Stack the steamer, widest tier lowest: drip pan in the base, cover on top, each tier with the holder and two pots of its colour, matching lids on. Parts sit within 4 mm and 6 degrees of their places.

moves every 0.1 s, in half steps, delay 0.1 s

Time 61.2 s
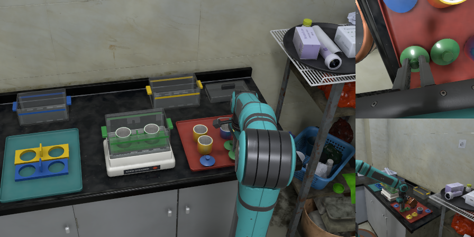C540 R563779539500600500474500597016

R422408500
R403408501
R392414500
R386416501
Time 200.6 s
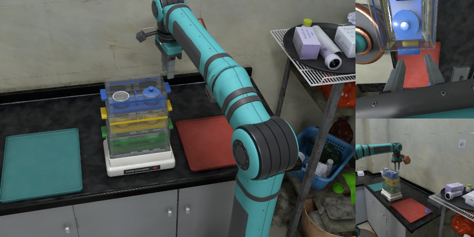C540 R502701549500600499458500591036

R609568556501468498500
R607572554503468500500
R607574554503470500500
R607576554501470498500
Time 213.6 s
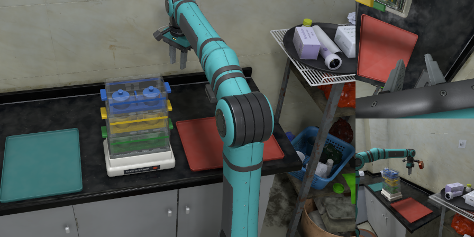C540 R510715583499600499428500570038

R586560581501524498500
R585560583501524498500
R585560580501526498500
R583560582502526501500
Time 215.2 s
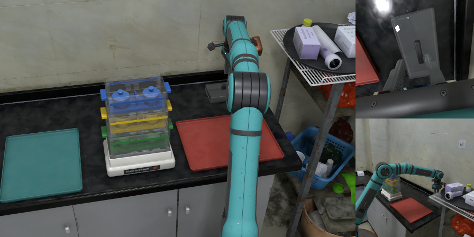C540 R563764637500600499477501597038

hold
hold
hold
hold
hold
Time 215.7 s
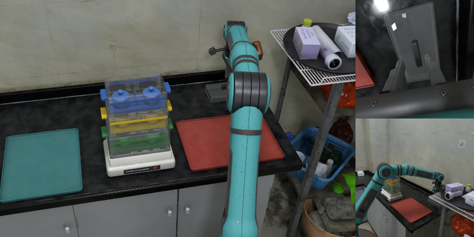C540 R564768638500600500477500597038

R500508503502502501500
R501520506
R501534506
R502540501500500500500
R501538498
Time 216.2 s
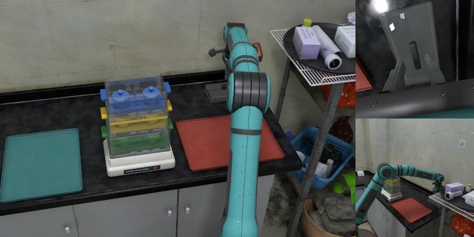C540 R564772639500600500478500597038

R501532498
R501522498
R501514498
R501506498
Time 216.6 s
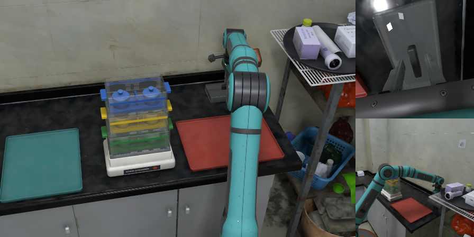C540 R564778639500600500477500597038

hold
hold
R498496499500500500462
hold
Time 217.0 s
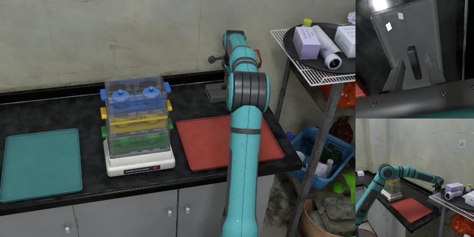C540 R564779639500600500477500597038

hold
R501498498
hold
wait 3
R500482497
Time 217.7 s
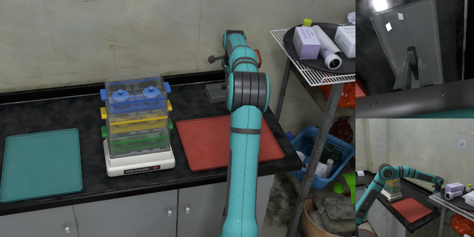C540 R564779639500600500477500597013

R494462495
R476432489
R453412479
R430406466
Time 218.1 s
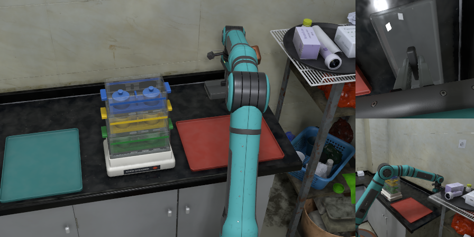C540 R561772638500600500477500597013

R415408457
R405414452
R405418450
R405418447
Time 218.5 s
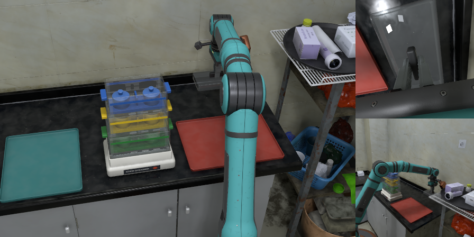C540 R547757631500600500478500597013

R405416442
R408416439
R410416436
R414416434
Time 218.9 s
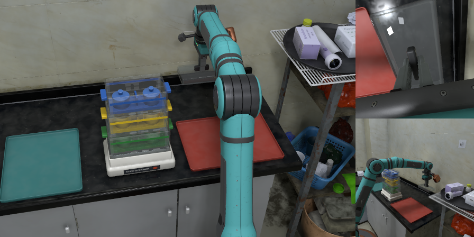C540 R530743622500600500478500597013

R417416431
R419416428
R422414425
R426414423
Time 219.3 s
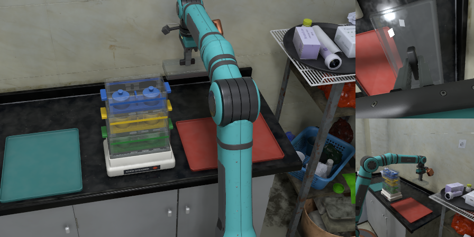C540 R515729610500600500478500597013

R428414420
R429414418
R432416415
R436416413
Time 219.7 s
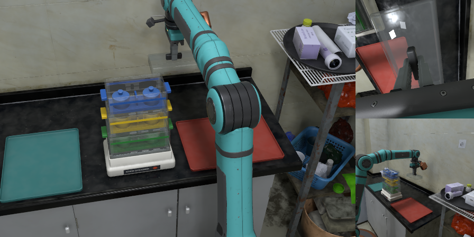C540 R503715596500600500478500597013

R440416411
R442414408
R445416405500498500500
R447418401
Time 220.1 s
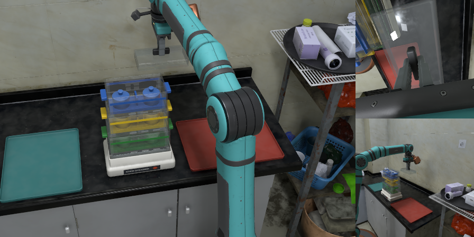C540 R492701581500600500478500597013

R450422398
R453426393
R456434390
R457446381
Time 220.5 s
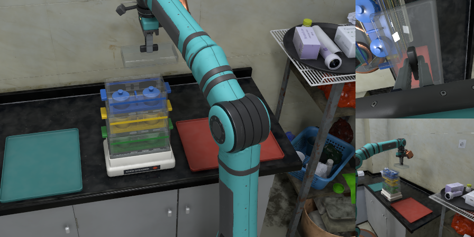C540 R483688563500600501477500597013

R460464381
R467500389
R474534406
R485556438
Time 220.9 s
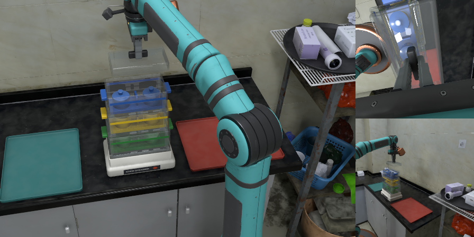C540 R476684544500600501477499597013

R493556467
R498538486
hold
hold
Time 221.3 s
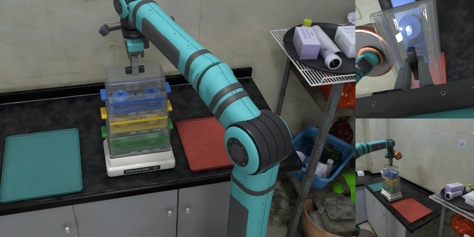C540 R474693538500600500477500597013

hold
R501508498
R501518498
R501526498
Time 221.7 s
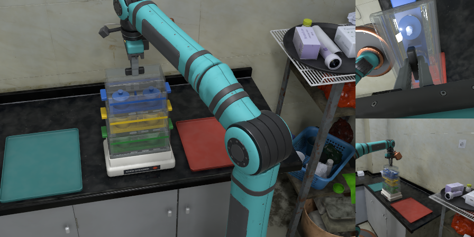C540 R474694538500600500477500597013

R502524497
R502518497
R502512497
hold
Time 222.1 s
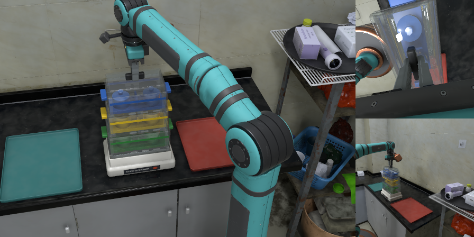C540 R474698538500600500477500597013

R501502498
hold
hold
hold
R502498497500500500513
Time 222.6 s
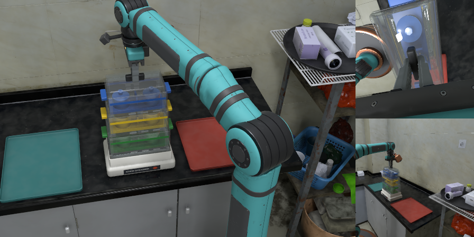C540 R474699538500600500477500597013

hold
hold
hold
R501494498
R501482498
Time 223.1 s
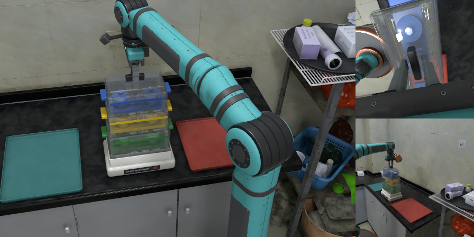C540 R474699538500600500477500597026

R504464495500500500540
R513440483500500500540
R525424464500500500540
R543428437500500500540
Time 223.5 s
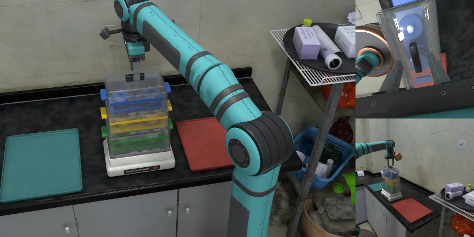C540 R475693537500600500477500597058

R558444418500500500540
R565462409500500500523
R561472414
R548482431
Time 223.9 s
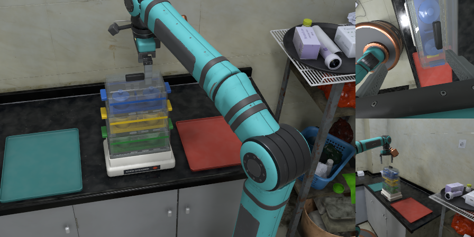C540 R485684523500600500477500597110

R535488451
R518492473
R510494487
hold
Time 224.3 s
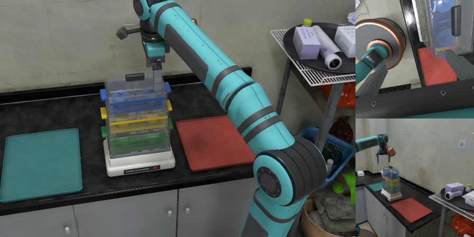C540 R490682516500600500477500597110

hold
hold
hold
hold
